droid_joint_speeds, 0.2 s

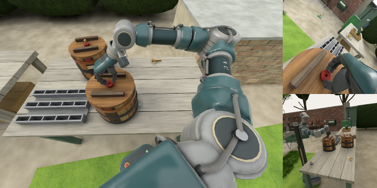R joints 89 57 -83 119 98 -59 -9, 455 -68 257, 0 0 -100, 34 94 0, 26, tips 15 26 124, 24 67 125, 7 67 125, -10 40 66, -21 39 60. Torso joints 693. Base. Head -31 58. Camera 112 -40 630, 45 -28 -85, -52 -85 0

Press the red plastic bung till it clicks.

[0.00, 0.00, 0.00, 0.00, 0.00, 0.00, 0.00, 0.90, 0.000, 0.024, 0.000, 0.000, -0.014, 0.000, 0.000, -0.016, 0.000, 0.000, 0.000, 0.000, 0.000, 0.000, 0.000, 0.000, 0.000, 0.000, 0.00, 0.00, 0.00]
